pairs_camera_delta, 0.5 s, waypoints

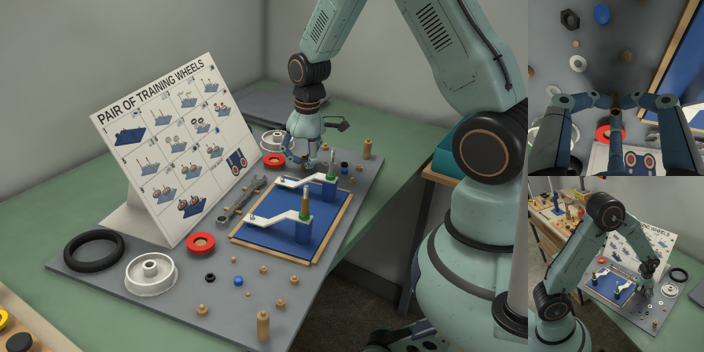R 101 -31 1197, 0 85 53, -67 39 -63, 9, tips 0 -13 132, 10 6 132, -11 6 132. Base. Camera 644, 0 -85 -53

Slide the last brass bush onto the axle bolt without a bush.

position x=+40 y=-68 z=-184 grip=-9 thumb thumb_x=+0 thumb_y=+4 thumb_z=-2 index index_x=-6 index_y=-3 index_z=-4 middle middle_x=+6 middle_y=-4 middle_z=-5 | base forward=+0 left=+0 turn_left=+0.0
